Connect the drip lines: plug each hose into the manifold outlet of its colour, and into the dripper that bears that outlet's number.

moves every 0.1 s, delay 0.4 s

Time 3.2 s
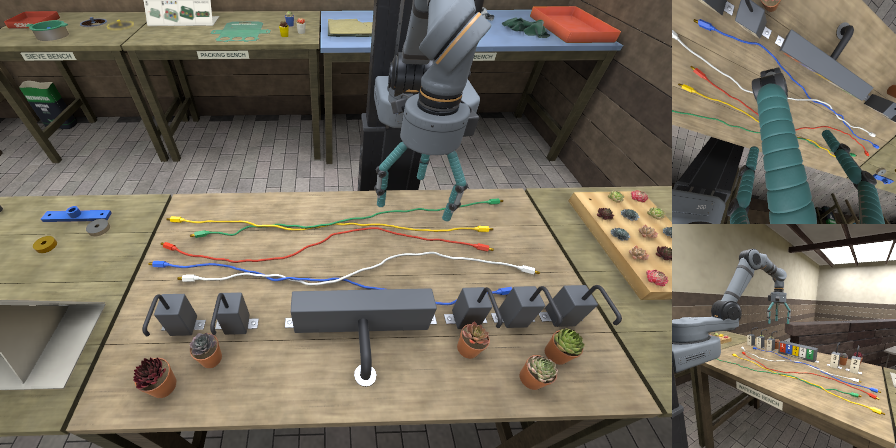C546 R543615374499600500471500404128e548530432

hold
R500498500
R500492500e500492500
R500485500e500484500
R500479500e500479500
R500475500e500479500
R500475500e500479501
R500478500e500480500
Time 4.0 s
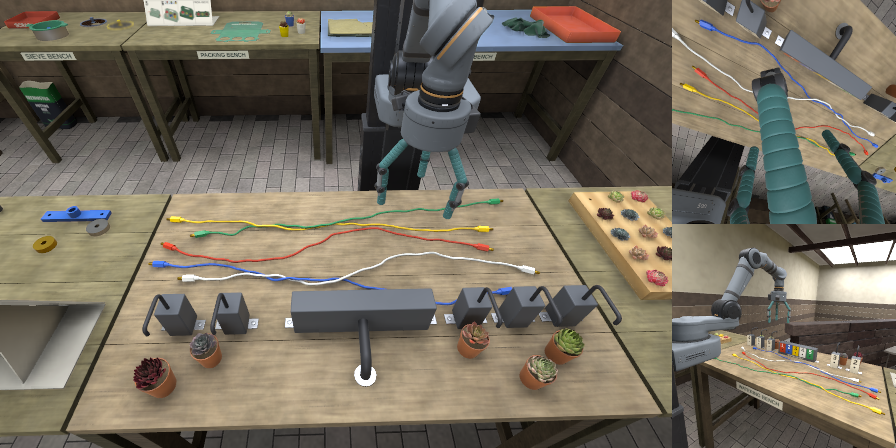C546 R543611374499600500471500404128e548527433

R500480500e500480500
R500481500e500480499
R500481500e500480500
R500480500e500480500
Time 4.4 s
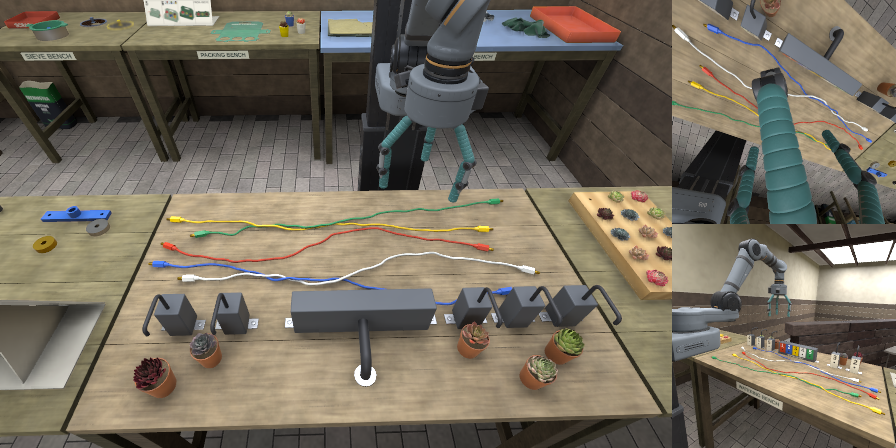C546 R543600374499600500471500404128e548518433

R500480500e500480500
R500481500e500480500
R500484500e500480499
R500489500e500483499
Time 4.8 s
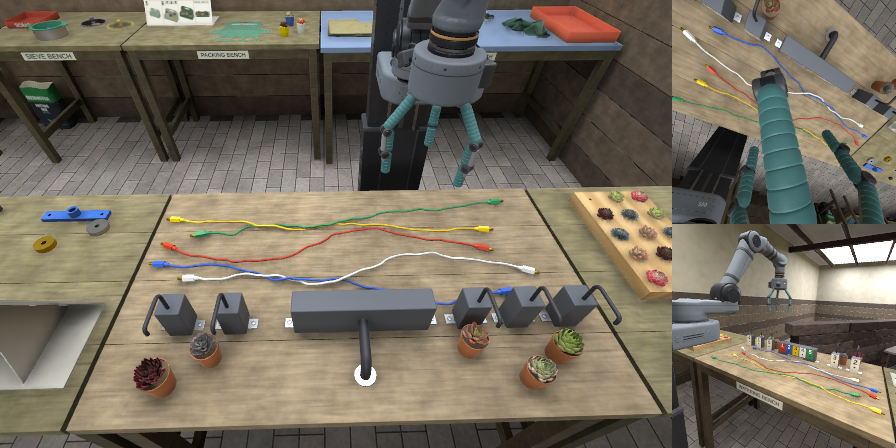C546 R543592374499600500471500404128e548509433

hold
hold
hold
hold
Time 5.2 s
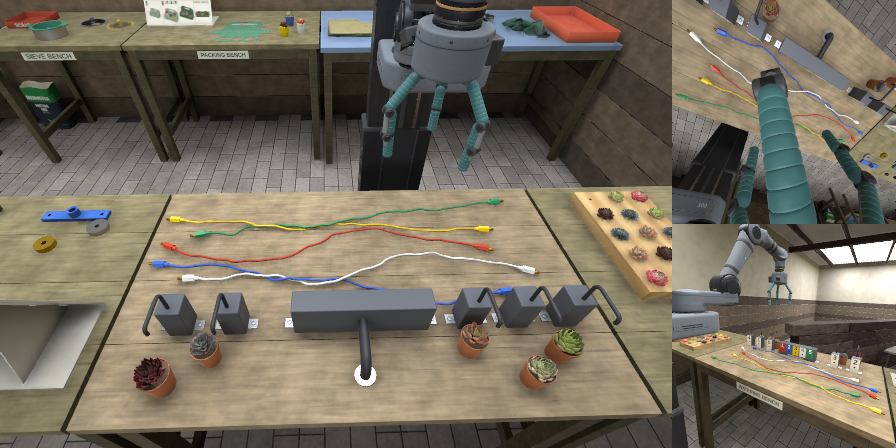C546 R543585374499600500471500404128e548500432

hold
B500498500
B500490500
B500477500
B500462501
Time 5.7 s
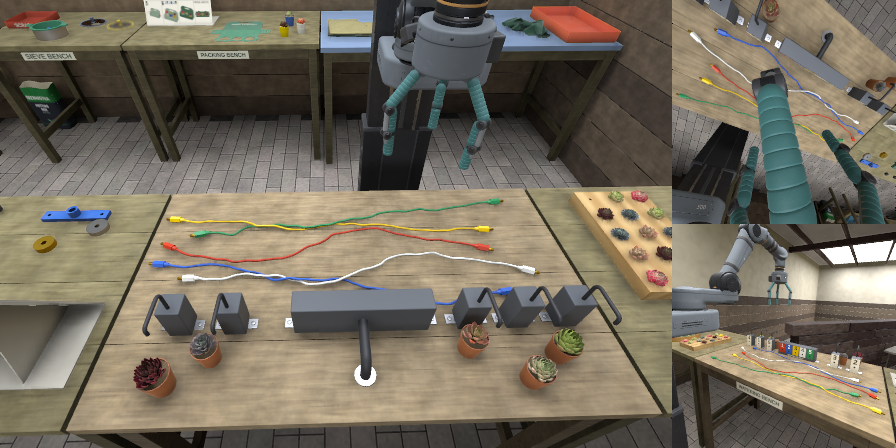C546 R543585374499600500471500404128e548500432

B501450501
B501443501
B500440501
B500442501
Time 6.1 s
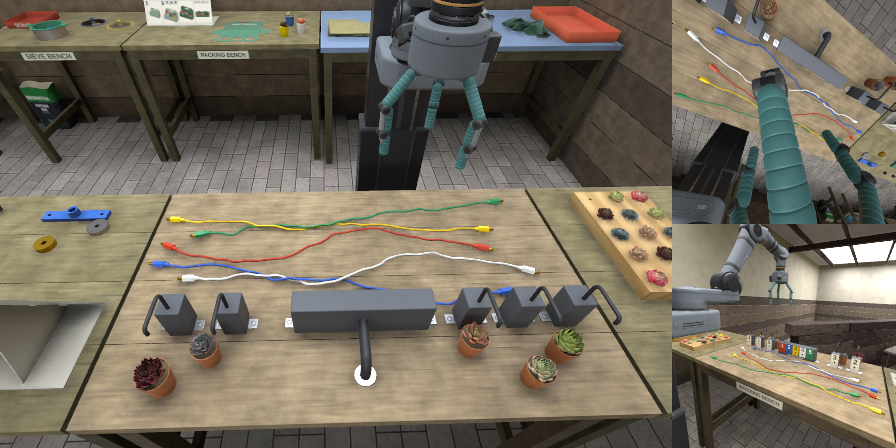C546 R538584374499600500471499404128e539500432

B500447501
B500456501
B500467501
B500482501
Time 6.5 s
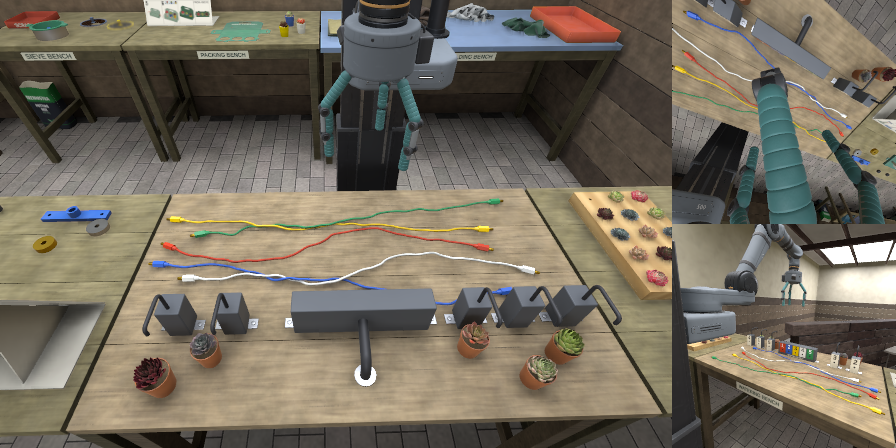C546 R512585373499600500471500404128e514500431

hold
hold
hold
hold
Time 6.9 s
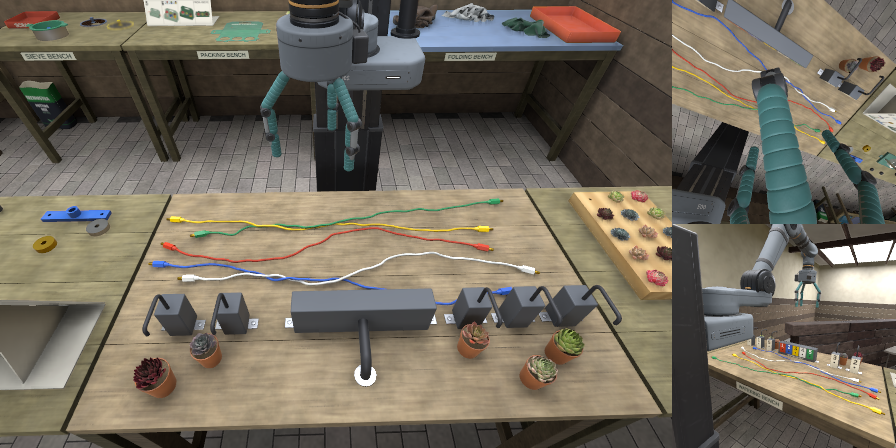C546 R494585373500600500472500404128e499500431

hold
hold
hold
hold
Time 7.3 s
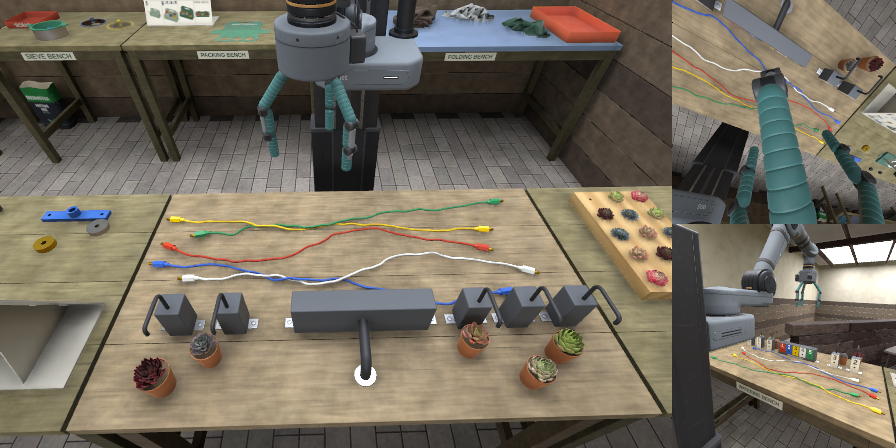C546 R495584373499600500472500404128e499500431

hold
hold
R495504501500500500460
R489510503501499500460
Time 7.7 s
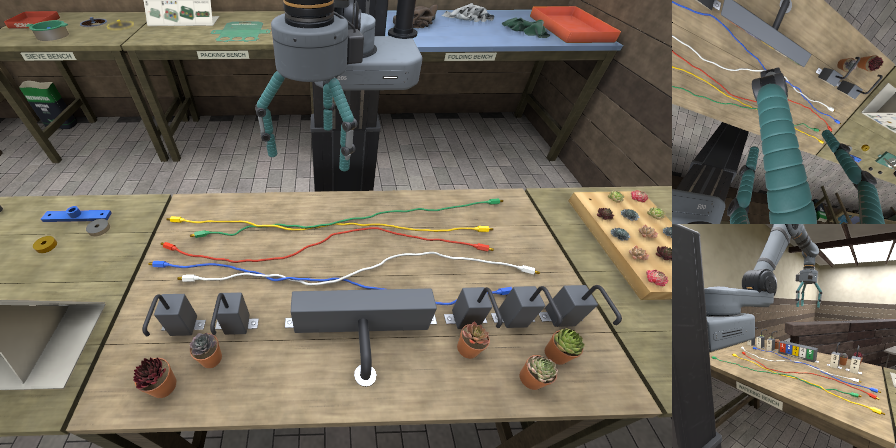C546 R495585373499600500472500404128e499500431

R482515505502496501460
R476519506503492501460
R471523507505488502460
R468526508506485503460
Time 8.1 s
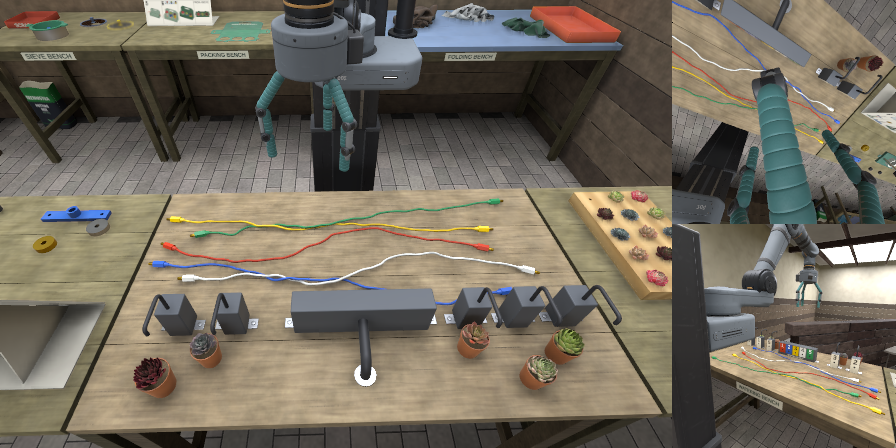C546 R493586373499600500472500404125e498501430

R467528508507484503460
R467528509507484503460
R465528509507483504460
R465528509507483504460
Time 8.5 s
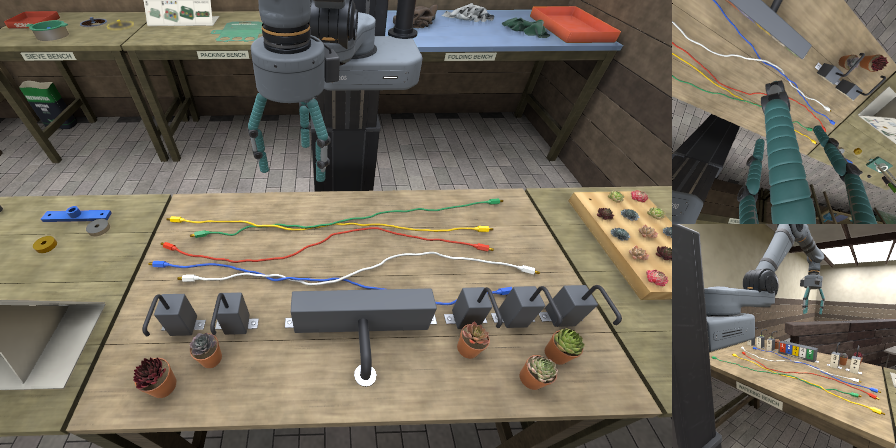C546 R482595375496600506486505401092e492504426

R466527508507484504467
R466527508507484503500
R466528508507483503500
R466528509506484504500
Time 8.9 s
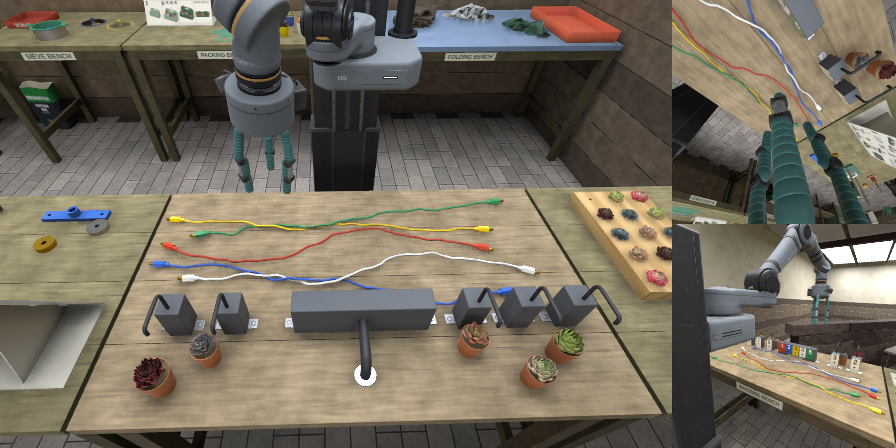C546 R467607379489598515510516402056e486511420

R465528509506484504500
R466527508507483503500
R466527508507483503500
R465528508506483504500
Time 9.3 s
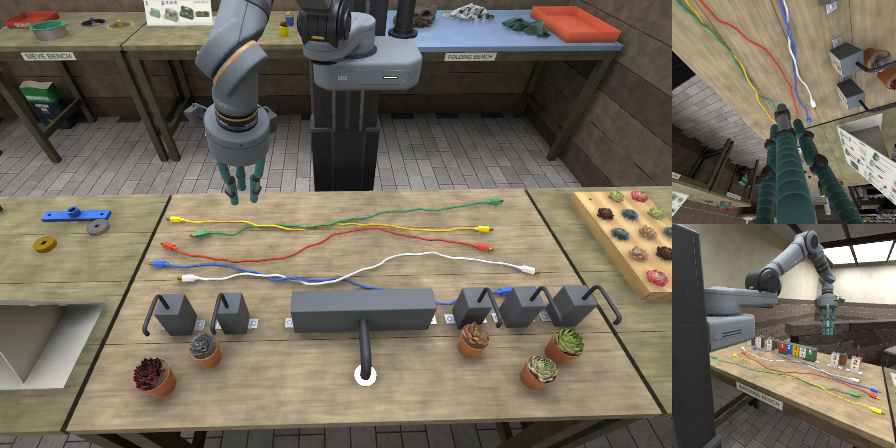C546 R452620381480596521533527410027e479519414

R465528507506483504500
R466528508507484504500
R466528508507484504500
R467528507506483503500
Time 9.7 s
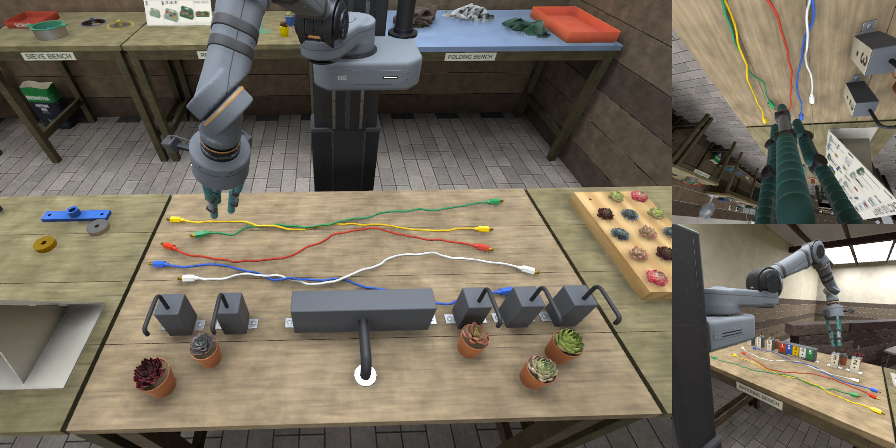C546 R437632385469592525553538424027e473528410

R467529508506483503500
R468530508506484504500
R470530507506485503500
R474528507505488503500
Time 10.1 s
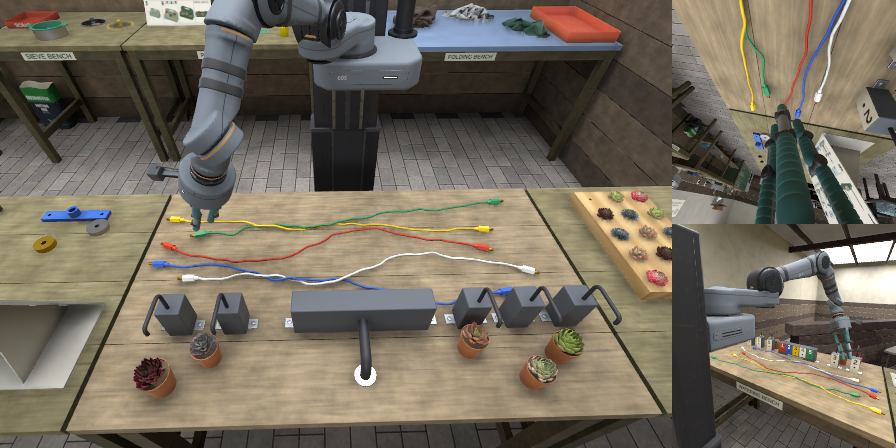C546 R422644387458587525567548444027e466539408

R478524507502493502500
R484520505500497501500
R489514504
R494509502
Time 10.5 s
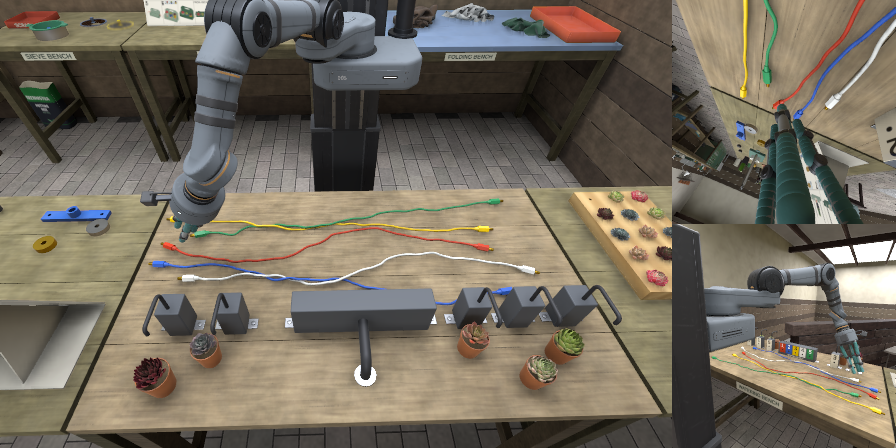C546 R408657390449583523575556465027e460551407

R497505501
hold
hold
hold
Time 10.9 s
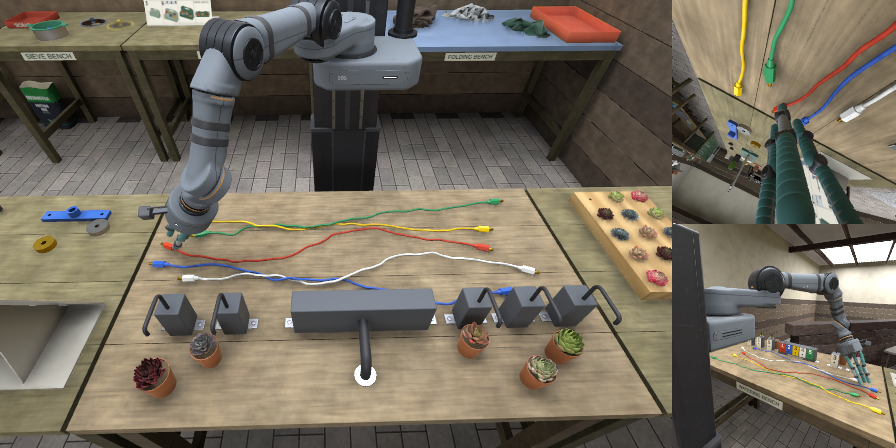C546 R402665393447582522576557469027e456558408

R496506501
R491513503500499500500
R488517505
R488516504
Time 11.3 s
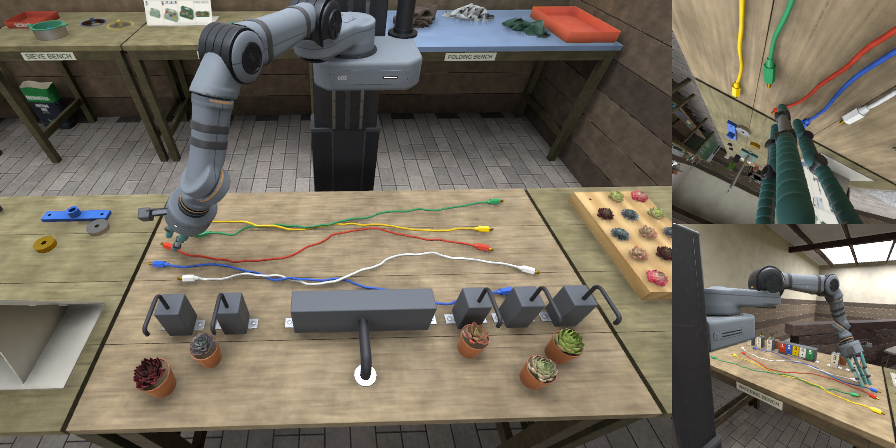C546 R401666393447582522576557469027e456558408

R491513503
R495509502
R498504501
R499501500
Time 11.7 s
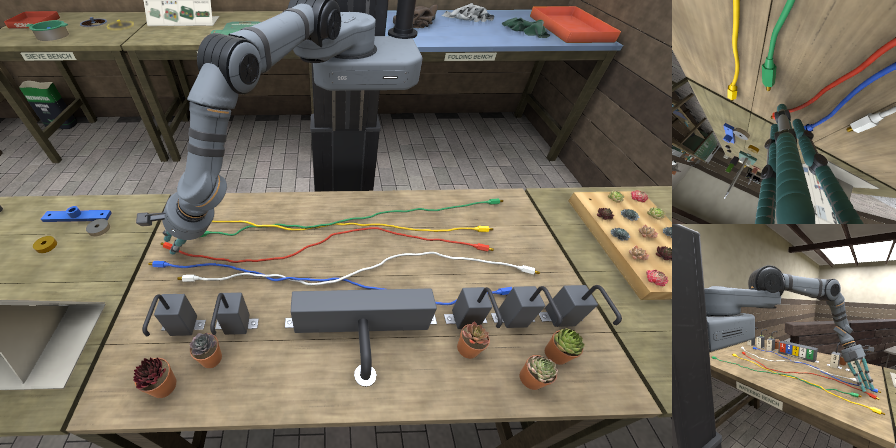C546 R397672394447582521576557470027e453565410

R499501500
hold
R499501500500500500472
hold
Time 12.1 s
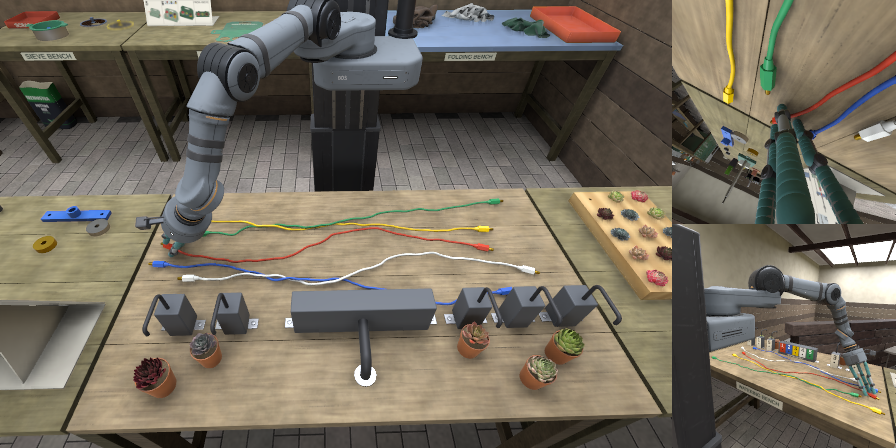C546 R395675395447582521576557470027e452567410

R499502500
hold
R501503500
hold
hold
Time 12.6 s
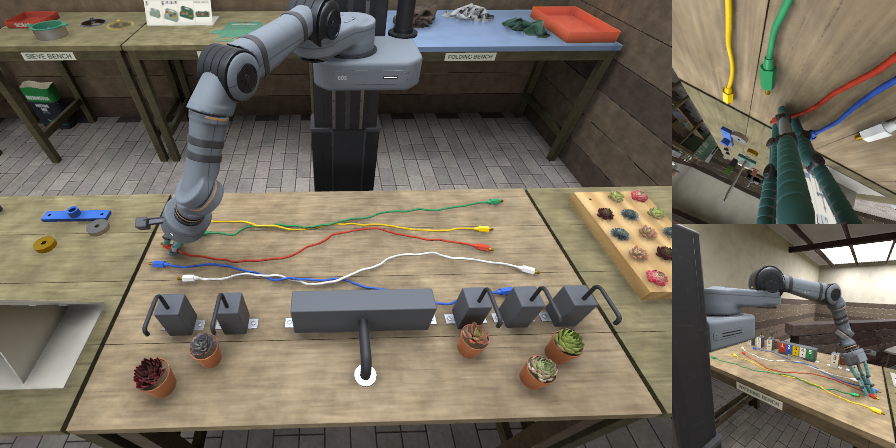C546 R395675395447582521576557470016e452568411

hold
hold
hold
R501498500
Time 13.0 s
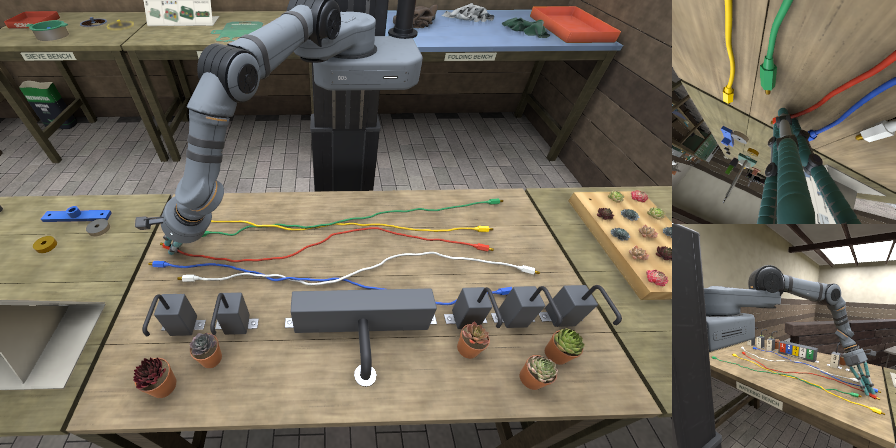C546 R395675395446582521576558470014e452568411

R501493500
R500487500
R500485500
R500488500
R500492500
R500496500
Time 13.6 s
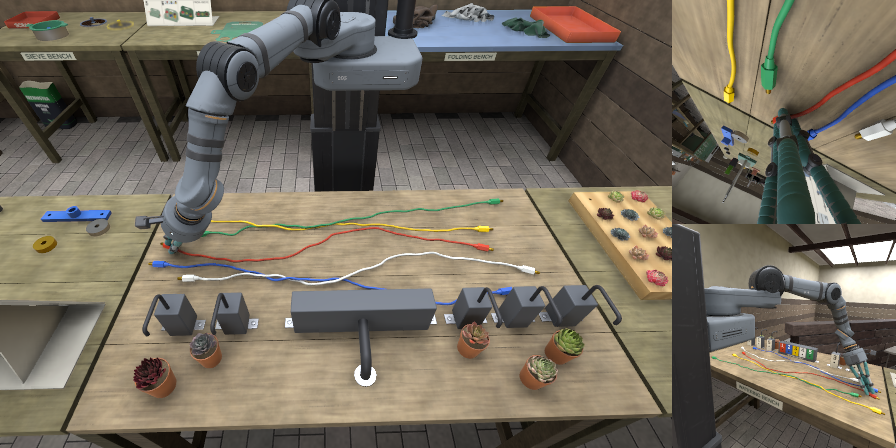C546 R395673395447582521576557470013e452564410

hold
hold
hold
R500492500
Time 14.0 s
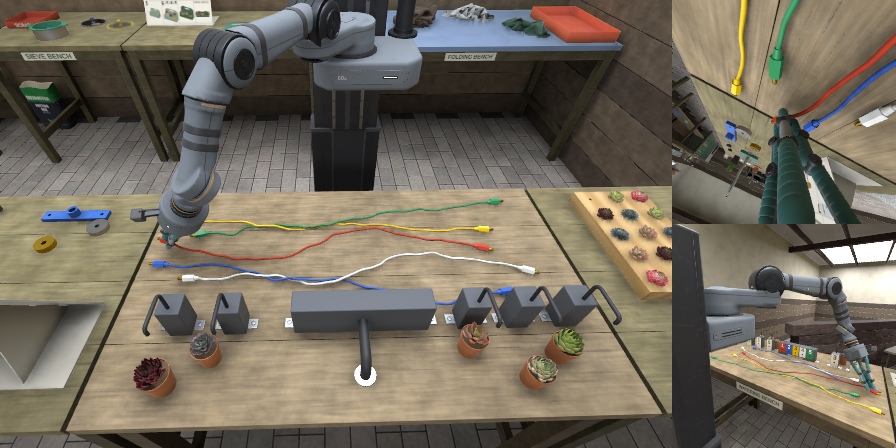C546 R395668395447582521576557470013e452561410

R500483500
R501474500500499500500
R501468500499497499500
R501459499499494499500
